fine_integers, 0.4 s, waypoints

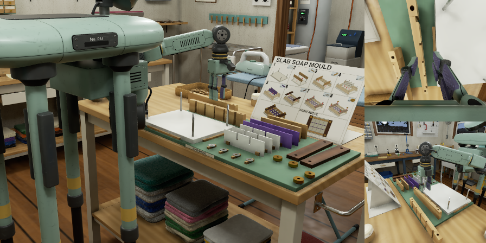R 736 30 966, -1 0 -100, -98 21 0, 36. Base. Camera -531 -917 1354, 71 64 -31, 67 -74 1
73623,2976,96650,19750,-24338,-3,3553,0,0,0

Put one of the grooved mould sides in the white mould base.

75560,5309,94349,21155,-23297,-20,3553,-5,-8,0
